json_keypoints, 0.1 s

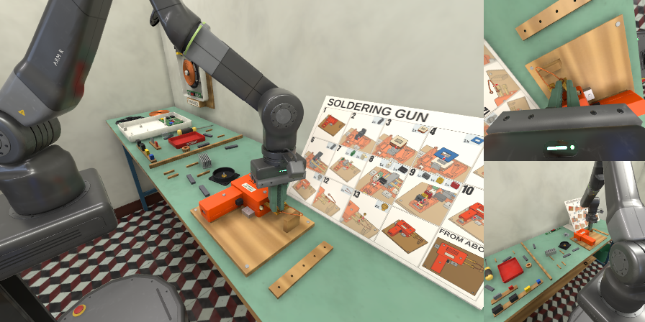R 481 -381 65, -1 0 -100, -93 36 0, 8. Base. Camera 179 -667 402, 52 72 -47, 79 -61 -5
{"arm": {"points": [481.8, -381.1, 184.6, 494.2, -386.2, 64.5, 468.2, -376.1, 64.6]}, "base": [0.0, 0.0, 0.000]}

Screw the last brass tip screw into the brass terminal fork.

{"arm": {"points": [481.6, -381.3, 185.2, 487.7, -388.5, 65.1, 474.5, -373.5, 65.2]}}
